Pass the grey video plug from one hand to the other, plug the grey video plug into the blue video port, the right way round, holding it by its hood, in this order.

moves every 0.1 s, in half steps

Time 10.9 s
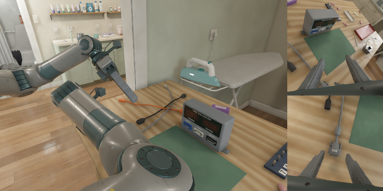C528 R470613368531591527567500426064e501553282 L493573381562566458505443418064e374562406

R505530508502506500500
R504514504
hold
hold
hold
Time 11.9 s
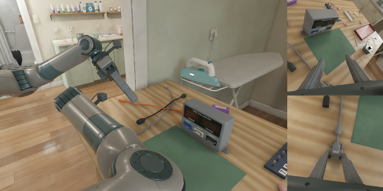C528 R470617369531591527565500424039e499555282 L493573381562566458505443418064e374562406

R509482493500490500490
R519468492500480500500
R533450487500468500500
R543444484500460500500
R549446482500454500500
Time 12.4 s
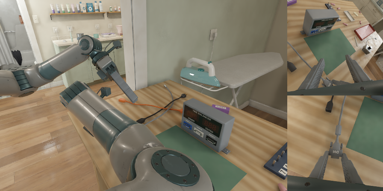C528 R476610367526591532578500437039e506551278 L493573381562566458504443418064e374562406

R551454481500452500500 L502498496502502500500
R551464481498450500500 L503502492506508499500
R551472481498450500500 L509508483512516497500
R551476481500450500500 L516514474518526496500
R550480479500450500500 L519518468522534496500
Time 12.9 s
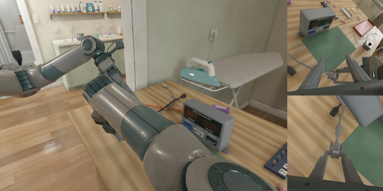C528 R486604364514592537594499467039e519544266 L495574378559568457496449414064e377563406

R550482477500450500500 L523520464526538496500
R550482477500450500500 L523522464528540496500
R552482477500450500500 L523522464530542495500
R550482477500448500500 L523522464530542495500
R550482477500448502500 L523522462528542496500
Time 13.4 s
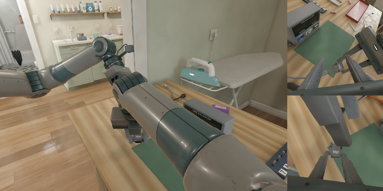C528 R495601360502592539600499498039e527540255 L499579372550574455472464411064e388564405

R550482477500448502500 L525522462528542494500
R550482477500450500500 L525522464528542494500
R550482477500450500500 L523524464528540494500
R550482475502450500500 L523524466528540496500
R550482475502448500500 L523524466530540495500
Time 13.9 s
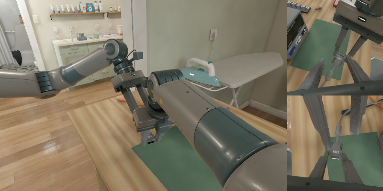C528 R506598356486592536594500535039e531537248 L505584365539581457444484419064e399563402

R550482473500448500500 L525522466530542495500
R548484476500450500500 L523522468528540496500
R540486478500456500500 L522518472524536496500
R533488483500466500500 L516514476520528496500
R521490486500478500500
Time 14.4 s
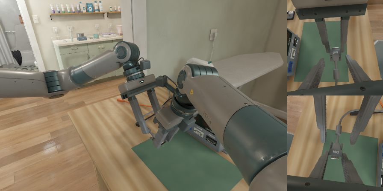C528 R515596352476592530579500561039e532536246 L509589360531587462425499434064e410562400

L503502490
hold
hold
hold
L502500496
L503510492500502500500
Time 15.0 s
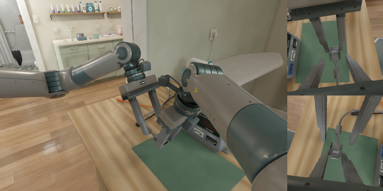C528 R516596351475592529577500564039e532535246 L510589359531588463424500435064e411562399

L509522487
L514538481
L518548476498502498500
L516542476
L510528481
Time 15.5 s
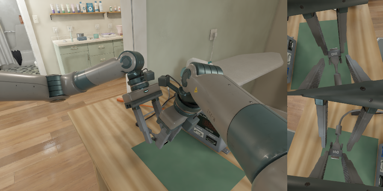C528 R516596351475592529577500564039e532535246 L512596356531587462423500437064e413566397

L505514490
hold
hold
L500498498502500500460
L500498498500500500460
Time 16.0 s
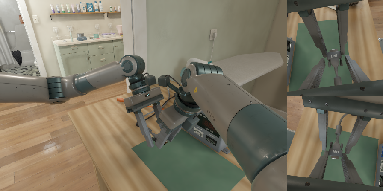C528 R516596351475592529577500564039e532535246 L513598355531587462423500437046e413567396

L500496496500500500460
L500496496500500500490
R498498498500498500525 L498496498500500500490
L498498498500500500490
L498498498
